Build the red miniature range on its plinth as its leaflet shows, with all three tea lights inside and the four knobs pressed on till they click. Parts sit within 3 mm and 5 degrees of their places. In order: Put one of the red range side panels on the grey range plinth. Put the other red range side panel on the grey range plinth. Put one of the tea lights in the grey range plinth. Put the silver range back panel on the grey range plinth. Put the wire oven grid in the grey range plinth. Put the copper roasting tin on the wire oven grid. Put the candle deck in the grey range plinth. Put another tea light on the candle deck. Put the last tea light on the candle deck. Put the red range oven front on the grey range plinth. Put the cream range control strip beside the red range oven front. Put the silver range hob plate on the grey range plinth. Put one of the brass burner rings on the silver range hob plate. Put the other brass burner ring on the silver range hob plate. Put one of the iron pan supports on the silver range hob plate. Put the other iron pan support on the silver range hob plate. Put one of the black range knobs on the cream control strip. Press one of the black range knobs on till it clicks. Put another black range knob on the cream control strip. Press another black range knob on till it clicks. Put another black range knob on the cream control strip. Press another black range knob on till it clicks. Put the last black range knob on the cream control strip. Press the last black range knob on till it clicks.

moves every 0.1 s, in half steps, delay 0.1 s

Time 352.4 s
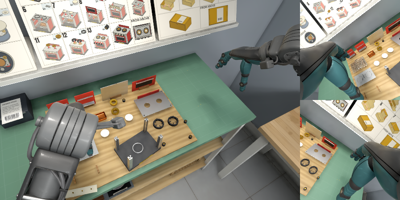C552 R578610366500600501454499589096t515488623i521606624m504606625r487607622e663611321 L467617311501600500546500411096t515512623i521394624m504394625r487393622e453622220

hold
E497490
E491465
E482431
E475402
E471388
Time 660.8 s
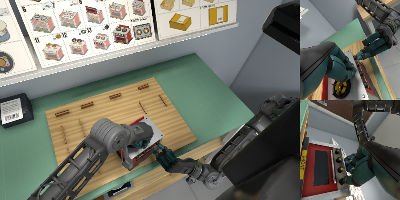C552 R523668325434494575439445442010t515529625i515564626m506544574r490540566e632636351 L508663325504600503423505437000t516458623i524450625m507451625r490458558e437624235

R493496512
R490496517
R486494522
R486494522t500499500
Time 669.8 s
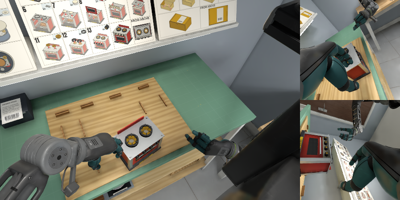C552 R555661336429511569438445444033t515514624i515579625m506544575r490540566e662607354 L481645304504600503423505437050t515486625i524421626m506421626r490459566e430597205

hold
hold
hold
hold
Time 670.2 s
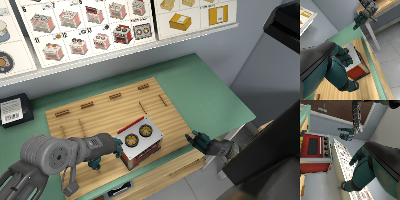C552 R555661336429511569438445444033t515514624i515579625m506544575r490540566e662607354 L481645304504600503423505437050t515486625i524421626m506421626r490459566e430597205

done
